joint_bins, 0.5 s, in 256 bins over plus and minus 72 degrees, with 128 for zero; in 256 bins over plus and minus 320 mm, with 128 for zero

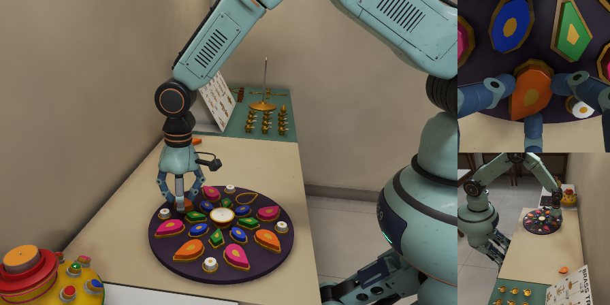R joints -1 42 91 0 37 -43, 523 14 791, 0 1 -100, 73 69 1, 35, tips 0 -26 146, 22 12 146, -22 12 146. Torso joints 249. Base. Camera 350 611 1209, 10 -90 -43, -99 -12 3

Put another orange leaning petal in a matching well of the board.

128 127 128 128 129 128 79 128 122 130 134 133 131 122 132 130 128 128 128 128
